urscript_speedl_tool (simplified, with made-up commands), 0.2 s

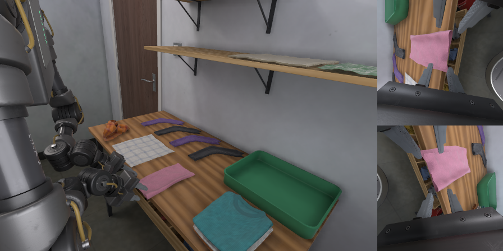R -151 539 567, 48 69 54, 58 -71 40, 35. L -209 539 649, 67 70 25, -58 71 -40, 35. Base. Camera 585, 2 41 91, 100 -5 0

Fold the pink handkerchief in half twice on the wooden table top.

right: speedl(in_tool([0.000, -0.047, 0.013, -0.24, 0.21, -0.22]), a=5)
right: rq_move(171)
left: speedl(in_tool([0.012, 0.066, -0.007, 0.31, -0.22, -0.12]), a=5)
left: rq_move(170)
set_base([0.000, 0.000, 0.00])
